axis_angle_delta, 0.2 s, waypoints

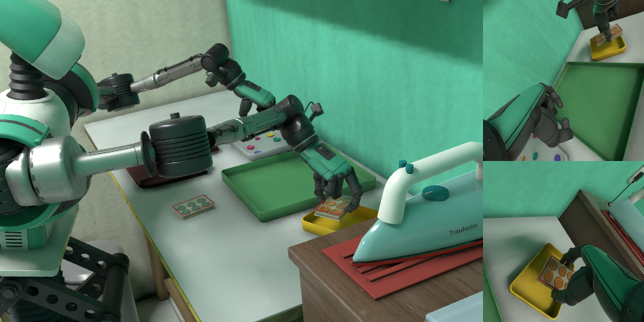R 651 -24 869, -1 -1 -100, 75 -66 0, 55, tips 15 11 124, 23 81 125, 7 81 125, -10 43 56, -22 42 51. L 530 281 928, -1 1 -100, -95 32 1, 13, tips 17 -28 107, 17 -67 108, 6 -43 74, -10 -40 66, -21 -39 60. Base. Camera 421 -1155 1505, 3 91 -41, 99 -9 -11

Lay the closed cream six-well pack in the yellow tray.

right position: 1.3 1.0 -0.5; rotation: -0.05 -0.13 -0.99 3.5; gripper: 4.0; thumb: 0.1 1.1 -0.1; index: 0.0 -0.6 0.0; middle: 0.0 -0.6 -0.1; ring: 0.0 0.0 0.0; little: 0.1 -0.1 0.1
left position: 0.0 0.0 0.0; gripper: 1.3; index: 0.0 0.0 0.0; middle: 0.0 0.0 0.0; ring: 0.0 0.0 0.1; little: 0.0 0.0 -0.1
base: 0.0 0.0 0.0
